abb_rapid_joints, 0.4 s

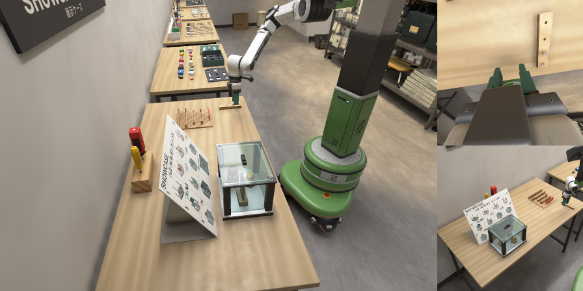R joints 106 79 -135 123 52 -62 51, 541 -288 96, 0 0 -100, -34 -94 0, 39. Torso joints 593. Base. Camera 1187 867 768, -33 -73 -60, -90 44 -4
MoveAbsJ [106.5,78.8,-134.9,123.2,51.9,-62.0,51.5], vmax, fine, tool0;
g_MoveTo 38.8;
Set_torso [592.6];
Set_base [0.0,0.0,0.0];

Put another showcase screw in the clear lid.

MoveAbsJ [111.5,76.9,-131.8,112.1,57.7,-59.0,35.0], vmax, fine, tool0;
Set_base [0.0,-0.2,0.0];
